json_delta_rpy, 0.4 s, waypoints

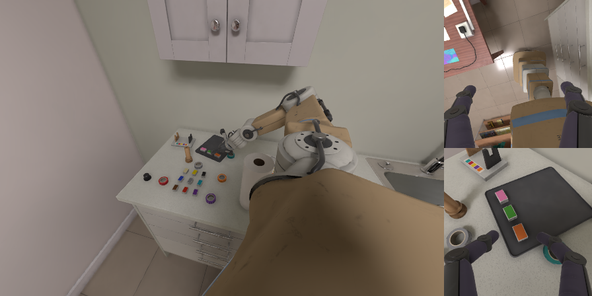R 396 -650 60, 60 -30 -75, -50 -86 -6, 58, tips 0 -38 146, 0 37 147. L 303 166 456, 0 0 -100, 0 -100 0, 126, tips 0 75 146, 0 -74 147. Base. Head -61 38. Camera 57 -78 611, 38 -68 -62, -87 -49 0

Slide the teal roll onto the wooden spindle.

{"right": {"position": {"x": -51.2, "y": -51.7, "z": -12.8}, "rotation": {"roll": -3.6, "pitch": -0.8, "yaw": 15.8}, "thumb": {"thumb_x": 0.0, "thumb_y": -0.1, "thumb_z": 0.0}, "index": {"index_x": 0.0, "index_y": -0.6, "index_z": 0.0}}, "left": {"position": {"x": 0.2, "y": -0.1, "z": -0.1}}, "head": {"pan": 0.1, "tilt": 0.0}}
